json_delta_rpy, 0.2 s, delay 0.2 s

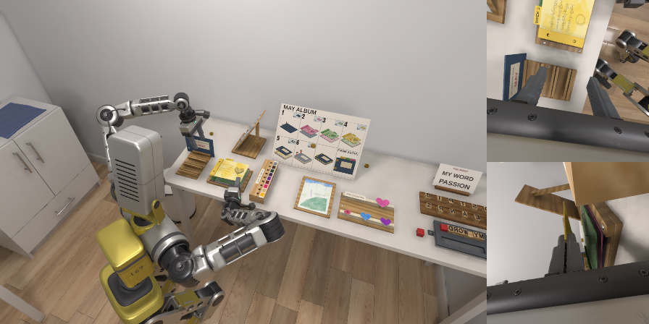R 487 46 61, 76 65 -3, 1 -6 -100, 1. L 419 235 217, 12 -21 -97, -88 -48 0, 60. Base. Camera -74 -665 1079, 46 54 -70, 75 -66 -2

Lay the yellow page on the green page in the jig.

{"right": {"position": {"x": 0.0, "y": -1.0, "z": -1.4}, "rotation": {"roll": -0.6, "pitch": -0.5, "yaw": 0.0}, "grip": 0.00}}
